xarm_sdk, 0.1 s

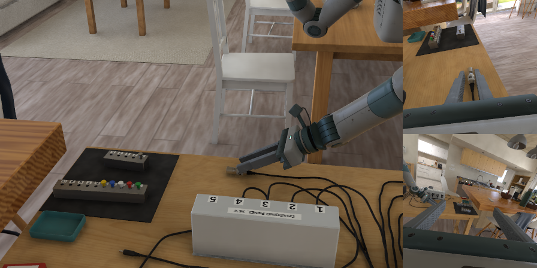R 566 -103 377, 32 95 -7, 94 -31 14, 128. L 491 534 36, 86 -6 -50, -7 -100 0, 27. Camera 371 1614 761, 18 -85 -50, -98 -19 -3
right.set_servo_cartesian([566.4, -103.2, 377.0, 118.2, -81.1, 133.5])
right.set_gripper_position(850)
left.set_servo_cartesian([491.3, 534.2, 35.9, 179.9, -59.7, -3.9])
left.set_gripper_position(176)

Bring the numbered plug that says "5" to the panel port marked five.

right.set_servo_cartesian([566.5, -103.1, 377.0, 117.7, -81.2, 134.0])
left.set_servo_cartesian([491.6, 534.3, 20.5, 179.9, -59.8, -3.7])
